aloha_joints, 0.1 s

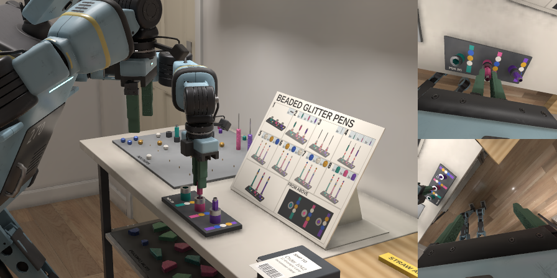R joints 143 57 -86 110 -67 109 -123, 424 -288 1134, 0 0 -100, 0 -100 0, 110. L joints 114 12 -93 88 87 -86 110, 501 4 891, 0 0 -100, 57 -82 0, 13. Torso joints 405. Base. Camera 688 -1443 1454, -11 95 -30, 99 11 0
[1.991, 0.215, -1.624, 1.531, 1.527, -1.501, 1.928, 0.12, 2.492, 0.999, -1.493, 1.924, -1.164, 1.902, -2.138, 1.00, 0.405, 0.000, 0.000, 0.000]

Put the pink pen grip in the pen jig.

[1.981, 0.214, -1.629, 1.528, 1.517, -1.494, 1.927, 0.09, 2.492, 0.999, -1.493, 1.924, -1.164, 1.902, -2.138, 1.00, 0.405, 0.000, 0.000, 0.000]
